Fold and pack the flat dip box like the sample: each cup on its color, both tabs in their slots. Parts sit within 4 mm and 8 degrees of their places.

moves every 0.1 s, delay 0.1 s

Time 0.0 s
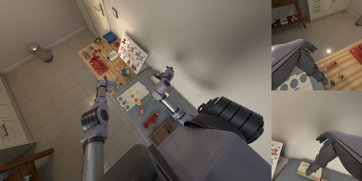C572 R554659344489585551576474560096t515488623i526605624m505606625r484606622l460602603e589643240 L431704327501584554578466552096t515512623i526395624m505394625r484394622l460398603e455602252

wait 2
L500501502501501500500
L501502505504502499500
L501504508506503499500
L501504512508505499500
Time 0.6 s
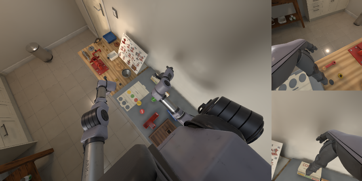C572 R554659343489585551576474560096t515488623i526605624m505606625r484606622l460602603e589643240 L431704329503582557579463550096t515512623i526395624m505394625r484394622l460398603e455603252

L501505515511506499500
L501504517514508500500
L501503518516509501500
L502501519518510501500
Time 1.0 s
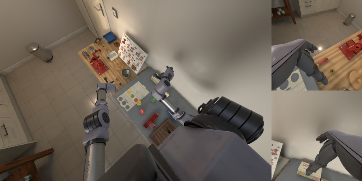C572 R554659343489585551576474560096t515488623i526605624m505606625r484606622l460602603e589643240 L432705335509572568583456535096t515512623i526395624m505394625r484394622l460398603e455607249

L501497518520510502500
L500493517522511504500e503523482
L501489515524511506500e505527478
L502485509526511508500
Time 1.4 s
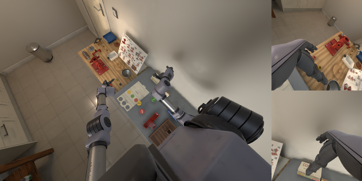C572 R554659344489585551576474560096t515488623i526605624m505606625r484606622l460602603e589643240 L433703343518551584588453510096t515512623i526395624m505394625r484394622l460398603e456615244

L500479504527511510500
L494471497528512515500
L486463489527514524500
L481459481523515531500
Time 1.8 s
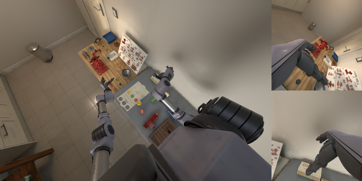C572 R554659344489585551576474560096t515488623i526605624m505606625r484606622l460602603e589643240 L432692345527522594594472480096t515512623i526395624m505394625r484394622l460398603e458626233

L483455477519517536500
L488451474517522542500
L496454471513527544500
L501464466508529545500
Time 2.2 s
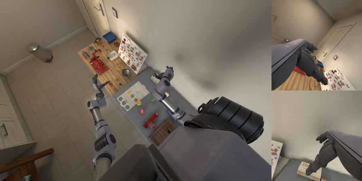C572 R554659343489585551576474560096t515488623i526605624m505606625r484606622l460602603e589643241 L427673335543517589584530454096t515512623i526395624m505394625r484394622l460398603e459635220

L503477459501529544500
L502490453495528542500
L497499449490526540500
L492505446486523537500
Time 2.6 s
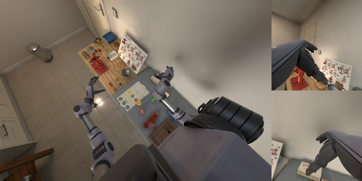C572 R554659343489585551576474560096t515488623i526605624m505606625r484606622l460602603e589643241 L428667318556548568530565430096t515512623i526395624m505394625r484394622l460398603e456640209

L485507444483520535500
L481507444480515531500
L476504444479512528500
L475502444479509526500
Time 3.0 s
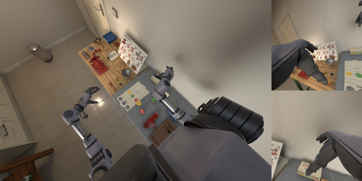C572 R554659344489585551576474560096t515488623i526605624m505606625r484606622l460602603e589643240 L422670294538584538482547414096t515512623i526395624m505394625r484394622l460398603e454642200

L474498448480506523500
L477495454482503519500
L480493460485501515500
L483493466487500512500
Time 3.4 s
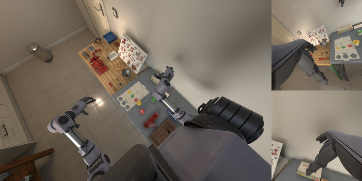C572 R554659344489585551576474560096t515488623i526605624m505606625r484606622l460602603e589643240 L411670272512599512466515407096t515512623i526395624m505394625r484394622l460398603e452643193

L487493474490499509500
L491494482493499507500
L495497489495500504500
hold
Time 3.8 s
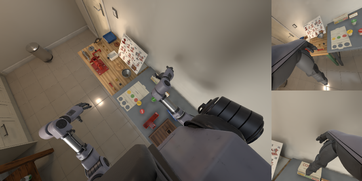C572 R554659343489585551576474560096t515488623i526605624m505606625r484606622l460602603e589643240 L406668262500600500466500406096t515512623i526395624m505394625r484394622l460398603e451643189

hold
hold
R499500500500499500500
R491501499500492498500
R482501499501484495500
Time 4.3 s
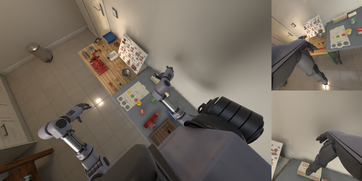C572 R554659344488585551576474560096t515488623i526605624m505606625r484606622l460602603e589643240 L406668261500600498465498406096t515512623i526395624m505394625r484394622l460398603e451643189

R472502498501476493500
R465502498502471492500
R462503498502468492500
R463503498502468492500
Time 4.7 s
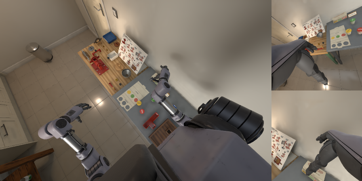C572 R543660343481586548552468579096t515488623i526605624m505606625r484606622l460602603e587642235 L406668261500600498465498406096t515512623i526395624m505394625r484394622l460398603e451643189

R463502498501467491500
R462502498501467491500
R460502499502467492500
R461502499502467492500
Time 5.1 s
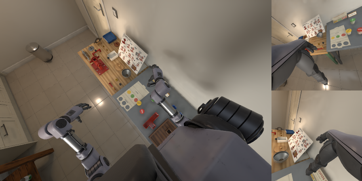C572 R527662341473588538508462592096t515488623i526605624m505606625r484606622l460602603e585643235 L406668261500600498465498406096t515512623i526395624m505394625r484394622l460398603e451643189

R461501499502467492500
R461501499501467491500
R461502498501467491500
R460502498501466491500
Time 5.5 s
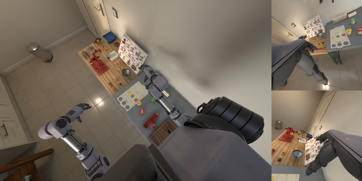C572 R512663340469591527462462584096t515488623i526605624m505606625r484606622l460602603e580645241 L406668261500600498465498406096t515512623i526395624m505394625r484394622l460398603e451643189

R460502498501467492500
R460501499501467492500
R459501499501466491500
R460502499501467491500
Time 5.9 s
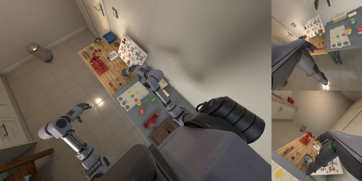C572 R495664339471594515424468557096t515488623i526605624m505606625r484606622l460602603e573647255 L406668261500600498465498406096t515512623i526395624m505394625r484394622l460398603e451643189

R460502498501467491500
R460502498501467491500
R459501498501467491500
R460502498501468491500
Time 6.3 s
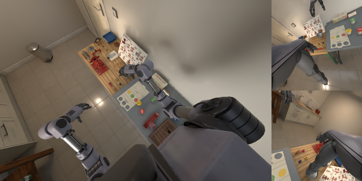C572 R479665338479598506403479515096t515488623i526605624m505606625r484606622l460602603e556646270 L406668261500600498465498406096t515512623i526395624m505394625r484394622l460398603e451643189

R460502498501468491500
R461501498501469492500
R466500497501473493500
R473501497501479494500
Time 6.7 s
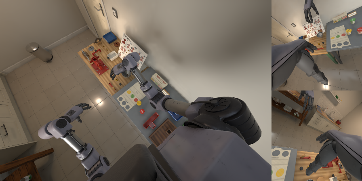C572 R463666337491600500405491470096t515488623i526605624m505606625r484606622l460602603e533637282 L406668262500600498465498406096t515512623i526395624m505394625r484394622l460398603e451643189

R486501499501489497500
R494500500500495499500
hold
hold
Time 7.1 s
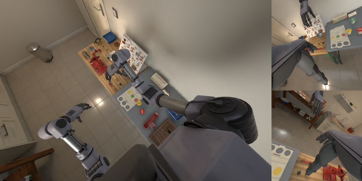C572 R456667336496600500413496451096t515488623i526605624m505606625r484606622l460602603e523631286 L406668261500600498465498406096t515512623i526395624m505394625r484394622l460398603e451643189

B500500499
B496496491
B489488475
B481480457
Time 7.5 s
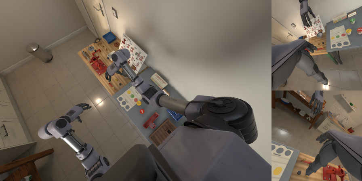C572 R457667337496600499412496452096t515488623i526605624m505606625r484606622l460602603e523630286 L406667262500600498465498406096t515512623i526395624m505394625r484394622l460398603e451643189

B475474441
B471471433
B469470430
B470471433
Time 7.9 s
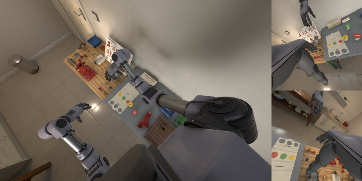C571 R461670338496600500412496453096t515488623i526605624m505606625r484606622l460602603e526634286 L409671264500600498463498407096t515512623i526395624m505394625r484394622l460398603e453646191

B475475443
R499500499 B483482459
B491490477
hold
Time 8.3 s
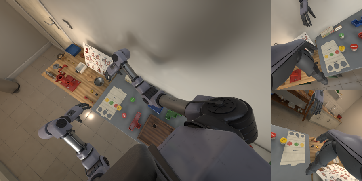C572 R461671338496600500412496453096t515488623i526605624m505606625r484606622l460602603e526635286 L409672264500600498464498407096t515512623i526395624m505394625r484394622l460398603e453648191

hold
hold
hold
hold
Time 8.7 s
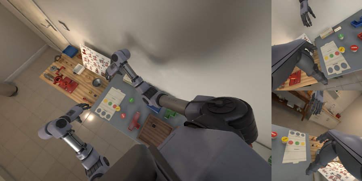C572 R457672338496600499412496452096t515488623i526605624m505606625r484606622l460602603e523636287 L406673263500600498465498406096t515512623i526395624m505394625r484394622l460398603e451649191

hold
Lm500501500
Lm500515500r501508501l500501501
Lm500547485r503538496l504520506
Li500501500m500554465r505562470l511551497
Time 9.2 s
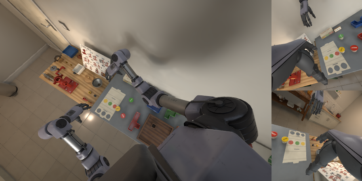C572 R457672338496600500412496452096t515488623i526605624m505606625r484606622l460602603e523636287 L406673263500600498465498406096t515512623i526395624m505405625r484400622l461400604e451649191

Lm500540454r504552450l512560470
Lm500516466r501525455l507538452
Lr500504475l502513465
Lm500501495l500501486
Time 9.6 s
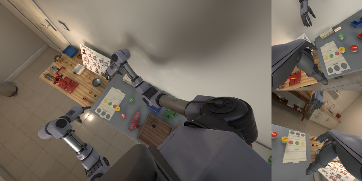C572 R457672338496600500412496452096t515488623i526605624m505606625r484606622l460602603e523636287 L406673263500600498465498406071t515512623i526396624m505456577r489461572l473463569e451649191

Lr500499496l500500495
Rt505503501i500503499
Rt534524502i501513494m500508499r500503499 Ll500499498
Rt556554489i502522488m500522495r499512496l499504497 Ll500499499
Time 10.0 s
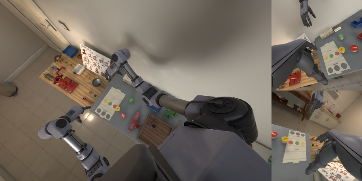C572 R457672338496600500412496452096t519490624i526607624m505607625r484606622l460602603e523636287 L406673263500600498465498406071t515512623i526396624m505456575r489460566l473463560e451649191

Rt551579468i504531477m500535486r498525488l498508495
Rt513586454i503524480m500531484r497527484l497514488
Rt484563463i502513488m500519487r498519487l496516485
Rt478533481i501506494m500510491r499510491l497511490
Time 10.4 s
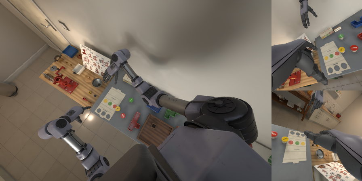C572 R457672338496600500412496452044t576583586i530637604m505645611r481634608l458611597e523636287 L406673263500600498465498406071t515512623i526396624m505456575r489460566l473462559e451649191

Ri500504496m500507493r499508492l499506493
Rt493504498i500503496l499503496
Rt496502499i500503496l500501499 Lt500497501i499508501
Ri500502497l499503497 Lt500493501i499511501
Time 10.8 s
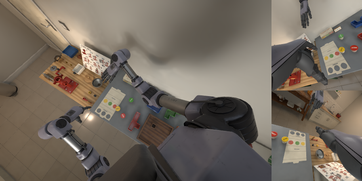C572 R457672338496600500412496452029t557603575i530641600m505653602r480644598l457618590e523636287 L406673263500600498465498406071t515512623i526396625m505456575r489460566l473462559e451649191

Ri500503496 L499500501t500491501i499512501
Rl500500499 L499500501500499500500t500490500i499510496
Rl500500499 Lt500490498i499510491
Rl500499500 Lt500489493i499510487
